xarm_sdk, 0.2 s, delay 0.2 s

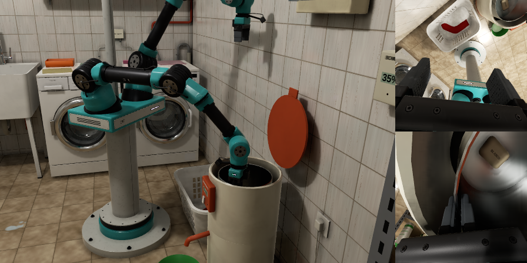R 768 -171 581, 0 0 -100, -1 100 0, 6. L 595 268 1173, 0 0 -100, 0 -100 0, 94. Camera 1198 -1411 1302, -42 84 -34, 89 45 1
right.set_servo_cartesian([768.2, -171.5, 580.8, 179.8, 0.0, -179.3])
right.set_gripper_position(52)
left.set_servo_cartesian([595.4, 267.7, 1173.0, 180.0, 0.0, 0.0])
left.set_gripper_position(850)

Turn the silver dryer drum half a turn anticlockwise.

right.set_servo_cartesian([766.9, -174.6, 580.4, 179.8, 0.0, -177.9])
right.set_gripper_position(205)
left.set_servo_cartesian([595.4, 267.3, 1173.1, 180.0, 0.0, 0.0])
